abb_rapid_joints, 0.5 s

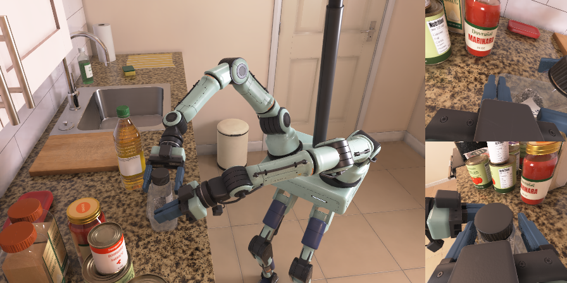R joints -8 20 -15 85 71 30 -100, 574 -177 107, 78 47 -40, 52 -86 0, 78. L joints -10 55 33 49 -24 23 -23, 626 -132 69, 62 -65 -44, -70 -71 7, 6. Torso joints 242. Camera 1042 375 689, -67 -53 -52, -62 79 -1
T_ROB_R: MoveAbsJ [-7.7,19.9,-14.6,84.9,70.7,30.1,-100.0], vmax, fine, tool0;
T_ROB_R: g_MoveTo 77.6;
T_ROB_L: MoveAbsJ [-9.8,55.2,33.3,49.3,-24.2,23.4,-23.4], vmax, fine, tool0;
T_ROB_L: g_MoveTo 6.3;
Set_torso [242.4];

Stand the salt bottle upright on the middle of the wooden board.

T_ROB_R: MoveAbsJ [-9.1,19.2,-15.6,83.7,67.6,30.5,-96.3], vmax, fine, tool0;
T_ROB_R: g_MoveTo 42.1;
T_ROB_L: MoveAbsJ [-9.7,55.2,33.4,49.4,-24.1,23.5,-23.4], vmax, fine, tool0;
T_ROB_L: g_MoveTo 0.0;
